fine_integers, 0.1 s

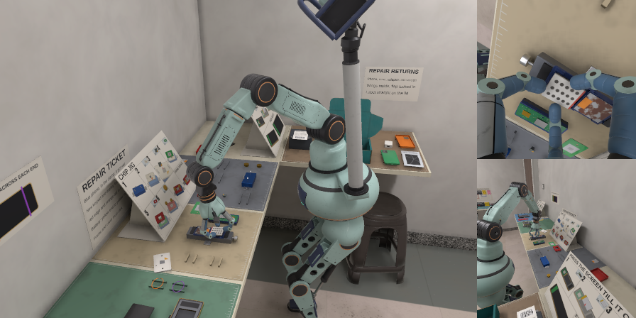R 410 277 36, -21 -3 -98, 94 -27 -19, 38, tips 0 -24 131, 26 13 133, -26 13 132. Base. Camera 349 1400 897, -1 -89 -45, -100 3 -3
40963,27685,3589,-24118,-18269,2840,3837,0,-2359,13124,2591,1288,13269,-2615,1261,13222,0,0,0

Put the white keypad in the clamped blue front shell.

40938,27657,3328,-24073,-18263,2860,2345,0,-2397,13052,2016,1170,13036,-2087,1174,13005,-2,-2,0
